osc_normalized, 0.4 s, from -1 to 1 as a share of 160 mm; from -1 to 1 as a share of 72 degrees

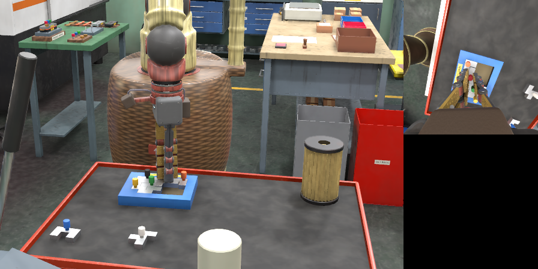R 506 76 46, 1 0 -100, 95 30 1, 10. Camera 1613 264 559, -93 -10 -35, -11 99 1

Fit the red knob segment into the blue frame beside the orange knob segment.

[0.005, 0.005, -0.023, 0.000, 0.000, 0.000, 0.99]
